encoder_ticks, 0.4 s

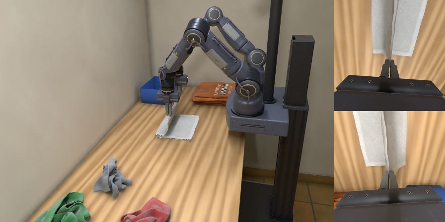R joints -15 48 5 94 -31 48 -55, 484 -65 149, 1 0 -100, 99 10 1, 3. L joints 6 38 11 106 -40 45 -50, 456 190 145, 0 0 -100, -99 -11 0, 3. Torso joints 575. Base. Camera -35 1531 809, 32 -85 -41, -94 -33 -5
1879,2596,2101,3121,1695,2596,1424,3,2115,2482,2177,3250,1594,2562,1480,3,575,0,0,2048

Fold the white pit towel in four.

1858,2607,2061,3248,1651,2466,1499,0,2087,2501,2117,3365,1518,2435,1578,5,575,0,0,2048
